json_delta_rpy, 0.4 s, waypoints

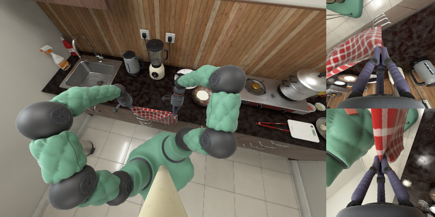R 231 -261 229, -38 39 -84, 87 -16 -47, 5. L 466 -17 228, 9 -5 -99, 70 71 3, 5. Camera 25 -34 976, 35 -22 -91, -54 -84 0

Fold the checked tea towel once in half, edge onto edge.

{"right": {"position": {"x": 45.7, "y": -45.4, "z": -17.8}, "rotation": {"roll": -11.3, "pitch": -10.9, "yaw": 1.1}, "grip": 0.04}, "left": {"position": {"x": 47.0, "y": -46.1, "z": -17.4}, "rotation": {"roll": -1.5, "pitch": -2.3, "yaw": -0.4}, "grip": 0.00}}
